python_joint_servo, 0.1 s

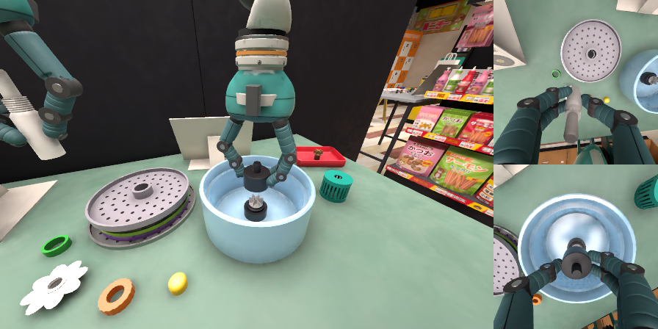R joints 94 48 -80 110 86 -81 -163, 419 -75 103, 0 1 -100, -42 -91 -1, 35, tips 0 -26 145, 12 25 146, -12 26 147. L joints 86 65 -57 118 -87 97 -18, 416 180 193, 1 0 -100, 1 -100 0, 11, tips 0 14 144, 12 -13 146, -12 -14 146. Torso joints 459. Base. Head -11 30. Camera 196 -17 249, 85 -16 -50, -19 -98 0
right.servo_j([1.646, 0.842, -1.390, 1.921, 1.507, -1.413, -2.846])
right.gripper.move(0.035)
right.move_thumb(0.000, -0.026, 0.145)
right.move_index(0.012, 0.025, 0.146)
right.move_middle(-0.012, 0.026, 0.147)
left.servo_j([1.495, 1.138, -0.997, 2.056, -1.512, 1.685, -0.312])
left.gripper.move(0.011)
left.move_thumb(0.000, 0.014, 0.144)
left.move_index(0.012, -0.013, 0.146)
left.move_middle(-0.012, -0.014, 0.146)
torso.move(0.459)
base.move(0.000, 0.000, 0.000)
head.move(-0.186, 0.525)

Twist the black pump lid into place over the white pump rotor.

right.servo_j([1.639, 0.837, -1.396, 1.918, 1.498, -1.410, -2.845])
right.gripper.move(0.020)
right.move_thumb(0.000, -0.005, 0.137)
right.move_index(0.012, 0.009, 0.142)
right.move_middle(-0.012, 0.008, 0.142)
left.gripper.move(0.000)
left.move_thumb(0.000, -0.009, 0.132)
left.move_index(0.012, 0.005, 0.138)
left.move_middle(-0.012, 0.006, 0.137)
head.move(-0.184, 0.524)
